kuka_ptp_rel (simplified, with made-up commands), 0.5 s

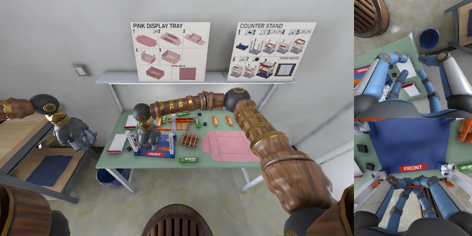R joints 8 84 -96 108 82 -85 -113, 493 157 129, 0 0 -100, -83 -56 0, 7, tips 0 -14 178, 13 -1 178, -1 13 177, -14 0 177. L joints 90 109 -106 124 97 -66 -35, 476 520 187, 0 0 -100, -42 91 0, 47, tips 0 33 179, 33 0 179, 0 -33 179, -33 0 179. Torso joints 320. Base. Head 0 46. Camera 117 4 766, 69 0 -72, 0 -100 0

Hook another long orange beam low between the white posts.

R: PTP_REL {A1 0.32, A2 -0.18, A3 -0.34, A4 -1.10, A5 -0.42, A6 0.61, A7 -6.86}
R: GRIP(0.0)
R: SET_thumb({thumb_x -1.0, thumb_y 0.4, thumb_z 0.1})
L: GRIP(47.3)
